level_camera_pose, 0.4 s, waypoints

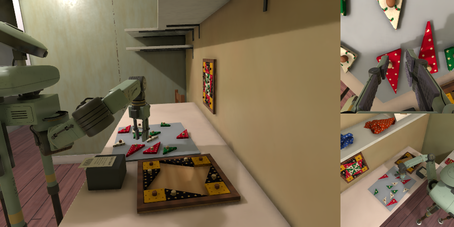R -151 363 998, 0 100 0, 91 0 -42, 32. Base. Camera 426, -1 25 97, 100 4 0
R462591500500600500591500458032 B500500500

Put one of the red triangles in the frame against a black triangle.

R456591496
